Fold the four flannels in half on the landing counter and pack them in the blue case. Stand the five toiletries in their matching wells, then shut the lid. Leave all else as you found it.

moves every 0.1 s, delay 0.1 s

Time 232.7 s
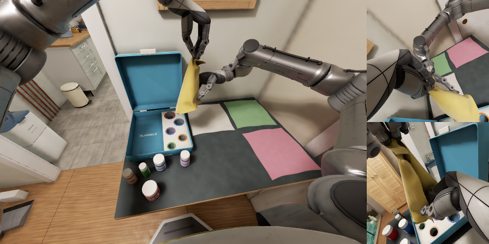C547 R512574355452551428417500555000t517541636i526554635m507557638r489551631e620548317 L507535358505600502405505470000t519450632i525442635m506442635r489446631e408519312 E488546

Rt503527490 Lt501487494
R499499498t503527490 Lt501487494
R499499497t503526489 Lt501487494
Rt503526489 Lt501487494
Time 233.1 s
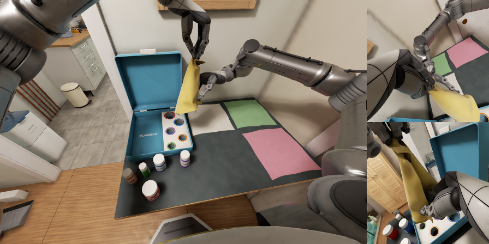C547 R512574355452551428417500555000t517542636i526554635m507557638r489551631e620548316 L507535358505600502405505470000t519450632i525442635m506442635r489446631e408519312 E488546

Rt503526489 Lt501487494
Rt503526490 Lt501487494
Rt503526490 Lt501487494
Rt503526490 Lt501487494
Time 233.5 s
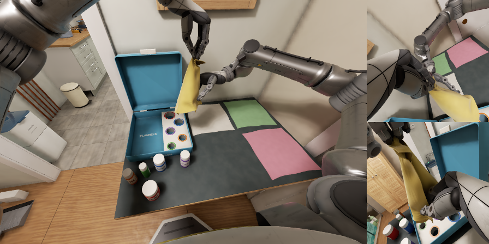C547 R512574354452551428417500555000t517542635i526554635m507557638r489551631e620548316 L507535358505600502405505470000t519450632i525442635m506442635r489446631e408519312 E488546

Rt503526490 Lt501487494
Rt503526490 Lt501487494
Rt503526490 Lt501487494
Rt503526490 Lt501487494
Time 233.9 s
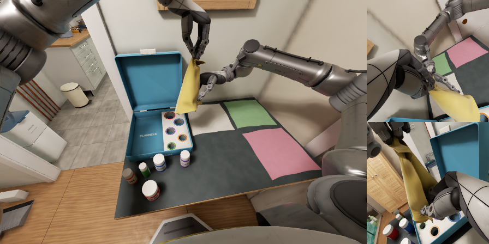C547 R512574354452551428417500555000t517542635i526554635m507557638r489551631e620548316 L507535358505600502405505470000t519450632i525442635m506442635r489446631e408519312 E488546

Rt503526490 Lt501487494
Rt503526490 Lt501487494
Rt503526490 Lt501487494
Rt503526490 Lt501487494
Rt503526490 Lt501487494
Rt503526490 Lt501487494
Rt503526490 Lt501487494
R502498499t503526490 Lt501487494
R504498499501502499500t503526490 Lt501487494
R507498499501503499500t503526490 Lt501487494
R510497499502504499500t503526490 Lt501487494
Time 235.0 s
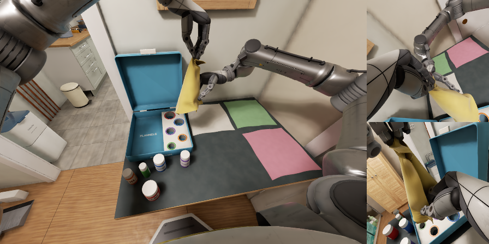C547 R513573354452551429417500556000t517542635i526554635m507557638r489551631e621547315 L507535358505600502405505470000t519450632i525442635m506442635r489446631e408519312 E488546

R513497500502505498500t503526490 Lt501487494
R514497500502506498500t503526490 Lt501487494
R514497500502506498500t503526490 Lt501487494
R513498500502505498500t503526490 Lt501487494
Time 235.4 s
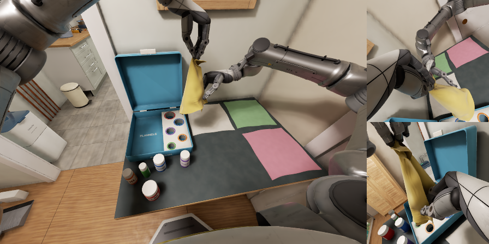C547 R518573355448554434422500562000t517542635i526554635m507557638r489551631e625544310 L507535358505600502405505470000t519450632i525442635m506442635r489446631e408519312 E488546

R512498500503505498500t503526490 Lt501487494
R511497500502504498500t503526490 Lt501487494
R508497500501503499500t503526490 Lt501487494
R504499499501502499500t503526490 Lt501487494
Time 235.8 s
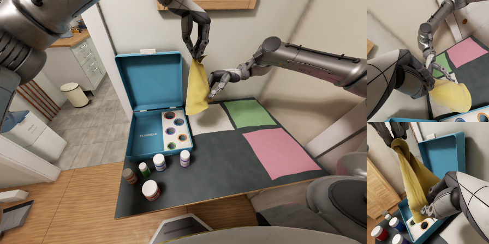C547 R524572356444558440427500568000t517542635i526554635m507557638r489551631e629541305 L507535358505600502405505470000t519450632i525442635m506442635r489446631e408519312 E488546

R501499499t503526490 Lt501487494
Rt503526490 Lt501487495
Rt503526490 Lt500488495
Rt503526490 Lt500488495
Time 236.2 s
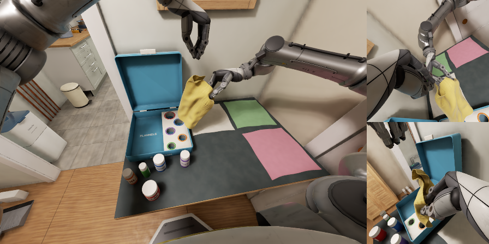C547 R525572357444559442428500570000t517542635i526554635m507557638r489551631e630540303 L507535358505600502405505470000t519449631i525441635m506445633r489446631e408519312 E488546

Rt503526490 Lt501488495
Rt503526490 Lt501488495r500499500
Rt503526490 Lt501488494
Rt503526490 Lt501488494
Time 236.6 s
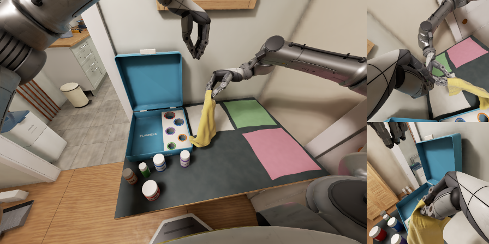C547 R525572357444559442428500569000t517542635i526554635m507557638r489551631e630540303 L507535358505600502405505470000t519449632i525441635m506445633r489446631e408519312 E488546

Rt503526490 Lt500491496i498509497m500502500
Rt503526490 Lt500501500i499504499m501499501
Rt503526490 Lt499506501i499501500m501498501
Rt503526490 Lt499505501
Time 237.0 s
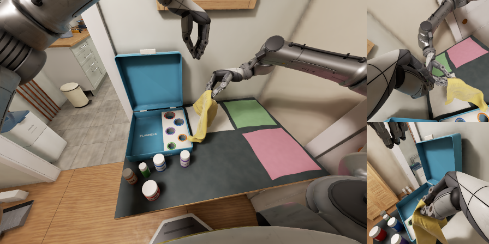C547 R525572357444559442428500569000t517542635i526554635m507557638r489551631e630540303 L507535358505600502405505470000t519450632i525441635m506445634r489445631e408519312 E488546

Rt503526490
Rt503526490 Lt501497499i500503499m500501500
Rt503526490 Lt499505502i501500501m500501501
Rt503526490 Lt499502502i500503501m500502501
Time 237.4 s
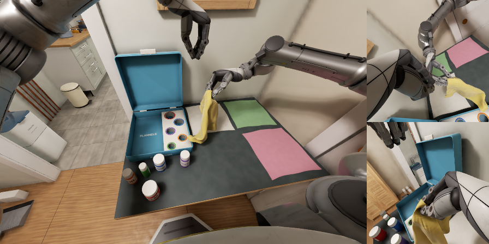C547 R525572357444559442428500569000t517542635i526554635m507557638r489551631e630540303 L507535358505600502405505470000t518454632i525442635m507443635r489445631e408519312 E488546

Rt503526490 Li500503500
Rt503526490 Lt501497501i500504499
Rt503526490 Lt500494498i499505498m500502499
Rt503526490 Lt501486495i498509497m499504498
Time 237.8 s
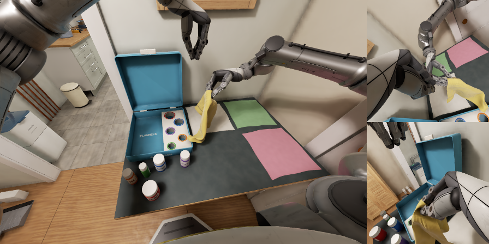C547 R525572357444559442428500569000t517542635i526554635m507557638r489551631e630540303 L507535358505600502405505470000t517457635i525444636m507445636r489445631e408519312 E488546

Rt503526490 Lt501490496i498507497m499503498
Rt503526490 Lt500497499i499503499m500501500
Rt503526490
Rt503526490 Lt500498499i500502499
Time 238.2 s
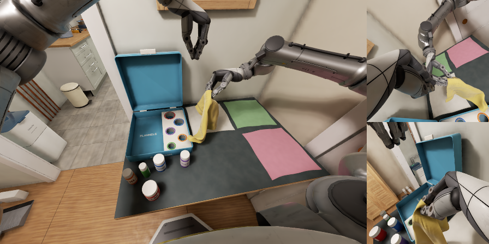C547 R525572357444559442428500569000t517542635i526554635m507557638r489551631e630540303 L507535358505600502405505470000t518455634i525445636m506446635r489445631e408519312 E488546

Rt503526490 Lm500501499
Rt503526490
Rt503526490
Rt503526490
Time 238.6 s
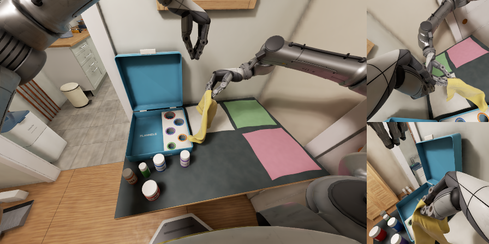C547 R525572357444559442428500569000t517542635i526554635m507557638r489551631e630540303 L507535358505600502405505470000t518456634i526445635m507446635r489445631e408519312 E488546

Rt503526490
Rt503526490 Lt500496499i499503499
Rt503526490 Lt500496499
Rt503526490 Lt500496499
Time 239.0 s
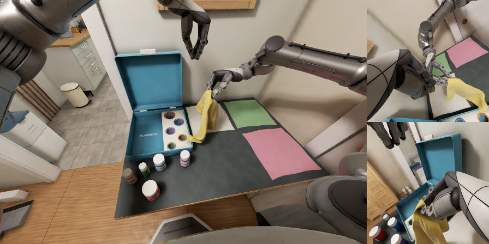C547 R525572357444559442428500569000t517542635i526554635m507557638r489551631e630540303 L507535358505600502405505470000t518456634i526445635m507446635r489445631e408519312 E488546

Rt503526490
Rt503526490
Rt503526490 Li499503499
Rt503526490
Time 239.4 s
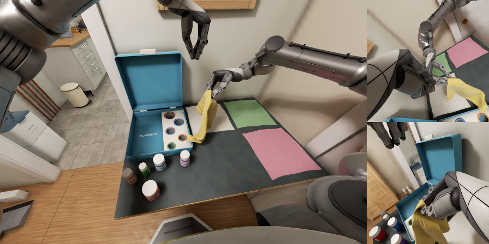C547 R525572357444559442428500569000t517542635i526554635m507557638r489551631e630540303 L507535358505600502405505470000t518455634i525445635m507446635r489445631e408519312 E488546

Rt503526490
Rt503526490
Rt503526490
Rt503526490
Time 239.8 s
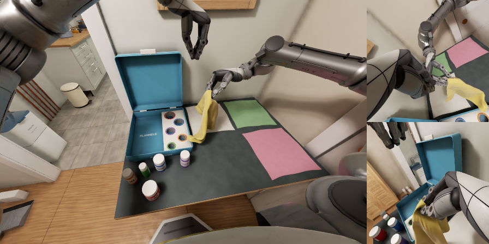C547 R525572357444559442428500569000t517542635i526554635m507557638r489551631e630540303 L507535358505600502405505470000t518455634i525445635m507446635r489445631e408519312 E488546

Rt503526490
Rt503526490
Rt503526490
Rt503526490
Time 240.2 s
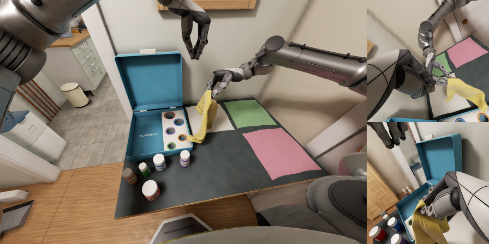C547 R525572357444559442428500569000t517542635i526554635m507557638r489551631e630540303 L507535358505600502405505470000t518455634i525445635m507446635r489445631e408519312 E488546

R499497499501500499500t503526490 L498499497t500499500i499500500m500498501r500497501
R500494501502499498500t503526490 L498500494501500500500t498510501i500489501m500488501r500488501
R501489503504497497500t503526490 L497500491502501501500t496522500i501474502m501474502r500478501
R501485505506496497500t503526490 L495501487502501501500t496525500i500477500m500474500r500476500
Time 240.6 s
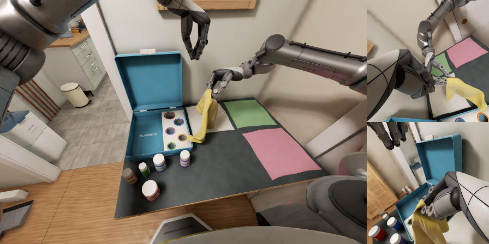C547 R525571357445560442428500569000t517542635i526554635m507557638r489551631e630539304 L507535357505600503405505470000t517457634i525442636m507442636r489440632e408519312 E488546

R501481507507495495500t503526490 L495501484503501501500i499484498r500484499
R501478508509494494500t503526490 L495502482504501502500r500492499
R501477509509494494500t503526490 L494503482504502502500
R502478509509494494500t503526490 L495503482503502502500
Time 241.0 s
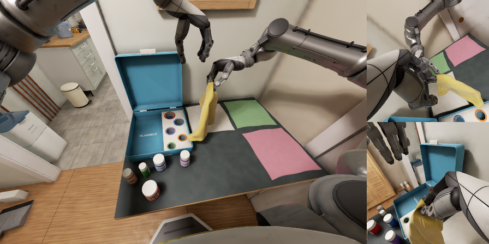C547 R527564361454570445423498563000t517542635i526554635m507557638r489551631e627537307 L505536351503600507404505472048t513482634i524418635m507417636r488417631e404519310 E488546

R502479509510494493500t503526490 L496503483503501502500
R502480508510493493500t503526490 L497503484503501502500
R501482508509493494500t503526490 L497504484503502502500
R500483509509494494500t503526490 L497505485504502502500
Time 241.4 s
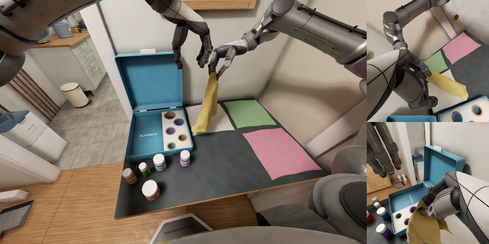C547 R529555365466581452417498555000t517542635i526554635m507557638r489551631e623534311 L503537344500599513403503474050t513483634i524417635m507416636r488416631e400518308 E488546

R500485508509494493500t503526490 L498505487504502501500
R500488507510493493500t503526490e488491509 L499504488503502501500
R500490508510494494500t503526490 L499505489503501502500
R499492507510494496500t503526490 L500505491504501502500
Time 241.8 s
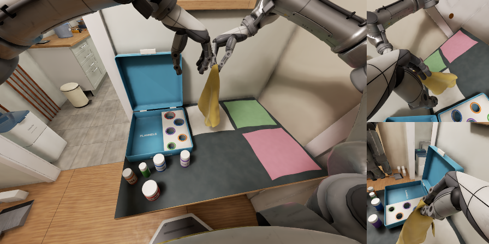C547 R530550370479590461411499546000t517542635i526554635m507557638r489551631e618530315 L503540339498598518403502477050t513483634i524417635m507416636r488416631e398518307 E488546

R499493507510494497500t503526490 L501506492505501501500
R500494507511494497500t503526490 L501506492505501501500
R500495507512494498500t503526490 L501507492505501501500
R499495506512493498500t503526490 L501507493505500501500e500500500
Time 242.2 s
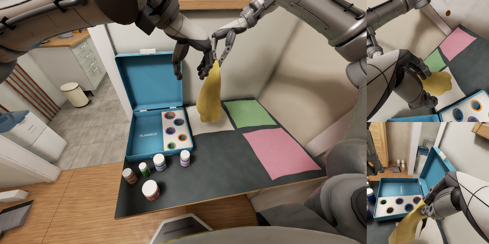C547 R531547375487596474408497538000t517542635i526554635m507557638r489551631e615528318 L503543337496597525402501479050t513483634i524417635m507416636r488416631e397518307 E488546

R499496506511494498500t503526490 L502508493506500502500e500499500
R500496506511494499500t503526490 L502508493506501501500
R500496507511494499500t503526490 L503508493505501501500
R500495507511494498500t503526490 L503509494505500501500
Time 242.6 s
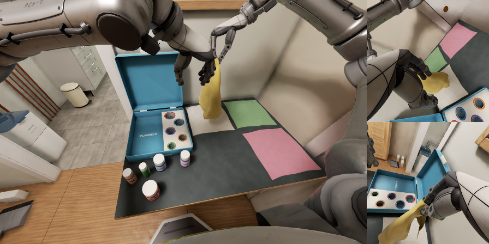C547 R531546379491599490404494528000t517542635i526554635m508557638r489551631e615528318 L504546334494594534402501480050t513483634i524417635m507416636r488416631e397518307 E488546

R499496507512494498500t503526490 L503510494505501501500
R499496506512494498500t503526490 L503510494505501501500
R500497506511494499500t503526490 L504510494506500501500
R500497506511494499500t503526490 L505511495506500501500
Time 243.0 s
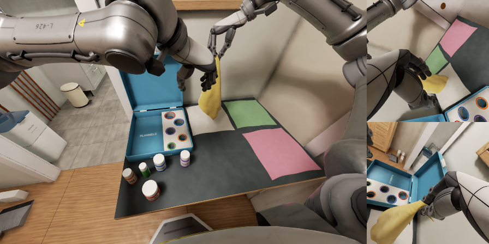C547 R531545383494600507402493518000t517542635i526554635m508557638r489551631e614529319 L506551333493591541402501481050t513483634i524417635m507416636r488416631e398520308 E488546

R500497507511494498500t503526490 L506512495505501501500
R499497506511493498500t503526490 L506512495505501501500
R499498506512493498500t503526490 L506512496505501501500
R499498506512494498500t503526490 L506512496505501501500
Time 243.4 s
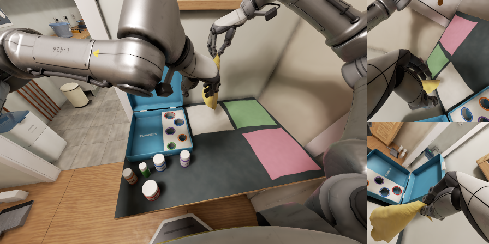C547 R531544388494597523400493507000t517542635i526554635m508557638r489551631e614530319 L509556331492587548402501481050t513483634i524417635m507416636r488416631e401523310 E488546

R499498506511494499500t503526490 L507513496506501501500
R499498506511494499500t503526490 L508513497506500501500
R499498507511494498500t503526490e500501500 L508514498505500501500
R499499506511494498500t503526490 L509514498505501501500
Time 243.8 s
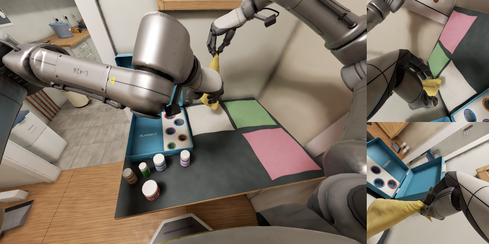C547 R531543392493592539400495496000t517542635i526554635m508557638r489551631e615531319 L512562331491583555402501482050t513483634i524417635m507416636r488416631e405527313 E488546

R498499505511494499500t503526490 L508513498505501501500
R498500505510495499500t503525490 L508512499505500501500
R498499504508496499500t503525490 L507510499504500501500
R498499502506497499500t503525490 L504507499503500501500
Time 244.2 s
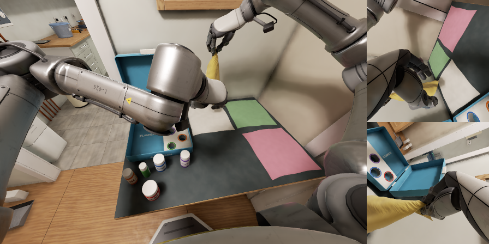C547 R531543396492585552401498487000t517543635i526554635m507556638r489551631e616532318 L516568331490578561401501483050t513483634i524417635m507416636r488416631e411531316 E488546

R498499500503498499500t503525490 L502504499
R499499499501499500500t503525490
Rt503525490
Rt503525490
